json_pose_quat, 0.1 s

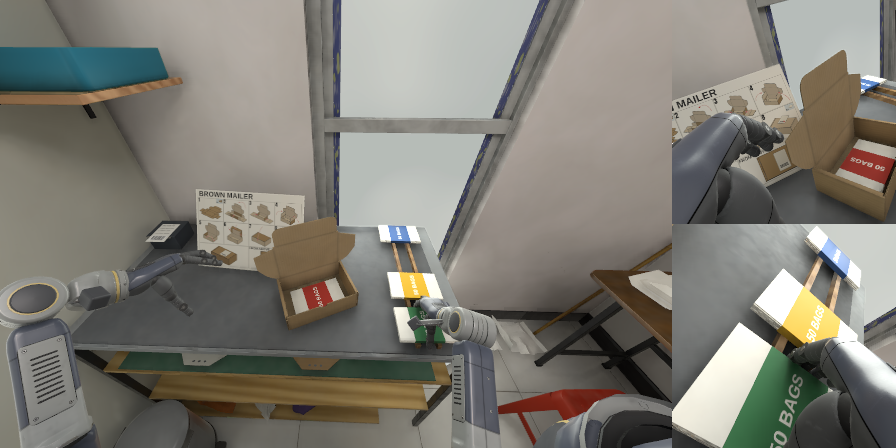R 433 -310 854, 1 0 -100, 99 -12 1, 96, tips 15 -12 123, 21 108 123, 4 107 125, -13 107 121, -28 101 104. L 472 262 1079, 10 -52 -85, -89 34 -31, 96, tips 15 12 123, 21 -106 124, 4 -106 125, -12 -107 121, -28 -105 102. Base. Camera 118 -8 1511, 78 -9 -62, -11 -99 0
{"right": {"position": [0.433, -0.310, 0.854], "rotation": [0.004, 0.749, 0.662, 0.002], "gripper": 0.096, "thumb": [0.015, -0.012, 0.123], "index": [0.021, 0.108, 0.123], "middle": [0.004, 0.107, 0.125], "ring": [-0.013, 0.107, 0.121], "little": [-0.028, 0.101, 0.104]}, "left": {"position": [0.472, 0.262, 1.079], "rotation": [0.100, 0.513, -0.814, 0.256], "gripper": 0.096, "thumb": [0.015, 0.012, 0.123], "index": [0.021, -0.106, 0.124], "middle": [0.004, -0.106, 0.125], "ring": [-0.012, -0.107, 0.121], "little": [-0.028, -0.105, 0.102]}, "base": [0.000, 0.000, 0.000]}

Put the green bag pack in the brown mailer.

{"right": {"position": [0.432, -0.309, 0.854], "rotation": [0.000, 0.750, 0.662, 0.000], "gripper": 0.090, "thumb": [0.015, 0.000, 0.126], "index": [0.021, 0.100, 0.126], "middle": [0.004, 0.103, 0.125], "ring": [-0.013, 0.103, 0.122]}, "left": {"ring": [-0.013, -0.107, 0.121], "little": [-0.028, -0.104, 0.102]}}
